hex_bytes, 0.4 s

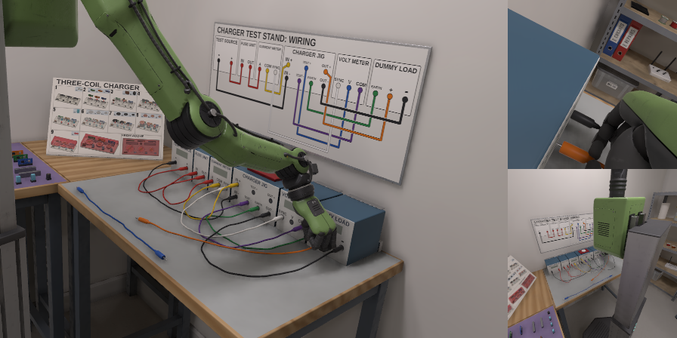R 210 504 974, 5 98 18, 65 10 -75, 0, tips 17 36 106, 19 52 108, 7 44 64, -10 42 57. Base. Camera 536, 3 31 95, 99 -11 0

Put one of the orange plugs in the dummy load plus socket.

8857F17F283281680AFFF7FA82F7E58037D27E28008027F380080E7FB7FE8007FE
